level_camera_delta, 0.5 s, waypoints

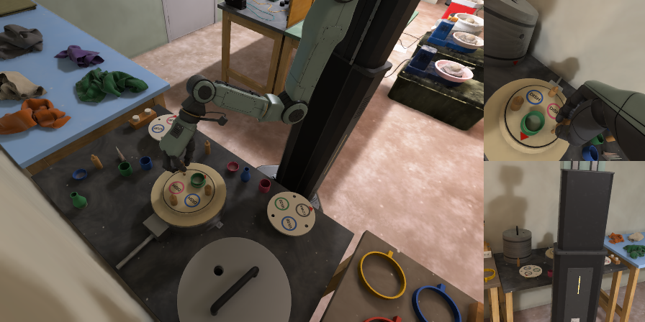R -147 669 511, 0 100 0, -62 0 -79, 10, tips 19 39 149, 30 60 149, 8 74 150, -14 52 67. Base. Camera 816, 6 78 63, 100 -8 0

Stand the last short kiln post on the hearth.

R505525501500500500490t500508498i499498499m499495498r500500500
